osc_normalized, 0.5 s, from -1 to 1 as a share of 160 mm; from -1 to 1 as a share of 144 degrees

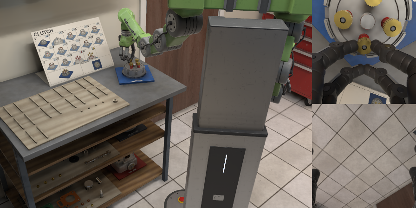R 350 -296 85, 0 0 -100, 0 100 0, 126, tips 18 -74 147, 18 74 147, -18 74 147, -18 -74 147. L 568 488 95, 0 0 -100, -94 35 0, 13, tips 19 14 146, 18 -14 145, -18 -5 145, -18 5 145. Base. Camera -1206 246 976, 83 3 -55, 6 -100 3

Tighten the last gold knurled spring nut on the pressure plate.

[0.001, 0.002, 0.000, 0.000, 0.000, 0.000, -1.00, 0.000, 0.000, 0.000, 0.000, 0.000, 0.000, 0.000, 0.000, 0.000, 0.000, 0.000, 0.000, 0.036, -0.022, 0.005, -0.001, 0.002, -0.138, 1.00, 0.000, 0.000, 0.000, 0.000, 0.000, 0.000, 0.000, 0.000, 0.000, 0.000, 0.000, 0.000, 0.000, 0.000, 0.000]
